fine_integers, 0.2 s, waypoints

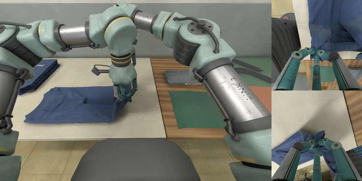R 580 51 970, -1 0 -100, -87 -49 0, 5, tips 0 -7 146, 9 7 146, -11 7 146. L 397 45 969, 0 0 -100, 87 49 0, 3, tips 0 5 147, 10 -6 147, -10 -6 147. Base. Head 0 45. Camera 108 1 1286, 70 0 -71, 0 -100 0
58027,5061,96983,27125,-15830,-91,472,0,-658,14636,933,690,14603,-1065,727,14642,39657,4512,96942,-15915,-27050,-3,331,0,530,14654,1049,-645,14675,-974,-582,14683,0,0,0,-4,7837

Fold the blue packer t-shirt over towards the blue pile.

57999,4943,96962,27128,-15836,-88,2701,0,1835,12912,-2065,-1210,12137,1951,-1087,12125,39572,4351,96913,-15906,-27045,-9,3040,0,-1923,12913,-2168,1233,12012,2229,1256,12035,0,-3,-3,-33,7843
